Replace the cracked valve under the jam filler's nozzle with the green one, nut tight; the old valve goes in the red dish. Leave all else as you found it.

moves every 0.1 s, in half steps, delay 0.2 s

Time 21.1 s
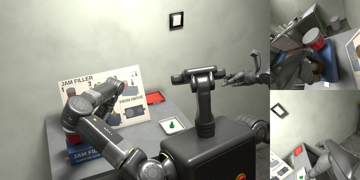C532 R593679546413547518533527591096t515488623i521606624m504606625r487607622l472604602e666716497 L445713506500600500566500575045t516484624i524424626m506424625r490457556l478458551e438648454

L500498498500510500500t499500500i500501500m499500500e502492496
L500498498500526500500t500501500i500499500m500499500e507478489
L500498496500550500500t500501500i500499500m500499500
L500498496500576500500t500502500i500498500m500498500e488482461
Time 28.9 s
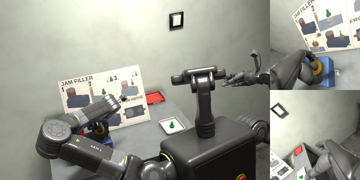C532 R593679546413547518533527591096t515488623i521606624m504606625r487607622l472604602e666716497 L445712506499600499564500423058t515490625i524417625m506417626r490460563l478460557e423653415

L498498500500586498500r500499501
L498500500500586498500r500499501
L498500502500586500500e486552503
L496500500500588500500e482564518
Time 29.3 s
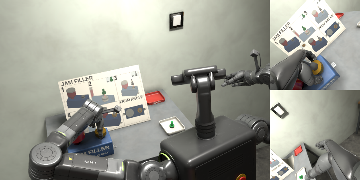C532 R593679546413547518533527591096t515488623i521606624m504606625r487607622l472604602e666716497 L445712506499600500502500400058t515490625i524417625m506417626r490460565l479461559e420662407

L496502498500594498500
L498500498500600498500
L500498500500608500500
L502498502500612502500
